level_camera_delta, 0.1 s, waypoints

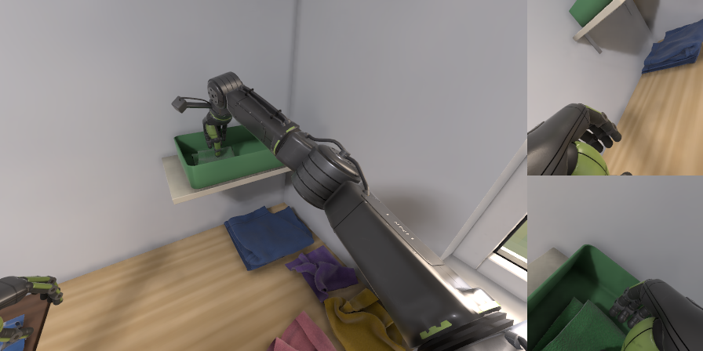R -154 270 591, -4 100 6, -46 -7 88, 43, tips 15 17 124, 21 76 125, 4 75 125, -13 74 121, -28 77 109. L -442 451 198, 6 98 19, -25 20 -95, 40, tips 15 -19 125, 21 -74 126, 4 -74 125, -13 -74 122, -28 -76 109. Base. Head -18 32. Camera 1463, 0 53 85, 100 0 0

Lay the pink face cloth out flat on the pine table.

R499499503499500499497t500502500i500499500m500500500r500501500l500499499 L500500500500500500500t500500500m500500500l500500500 B500500500 E503504
